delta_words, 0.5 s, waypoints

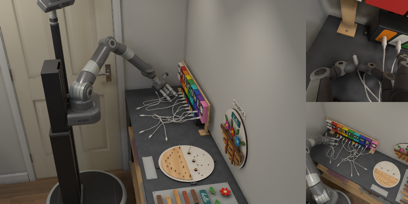R 119 1286 2326, 60 79 9, 31 -13 -94, 4, tips 0 -17 157, 30 115 165, 0 11 159, -30 117 163. Base. Camera 2144, 0 50 86, 100 1 0

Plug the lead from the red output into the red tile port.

R down 2 away 2 tipaway 1 open 17t500492501i500509493m500510501r500509493 B500500500
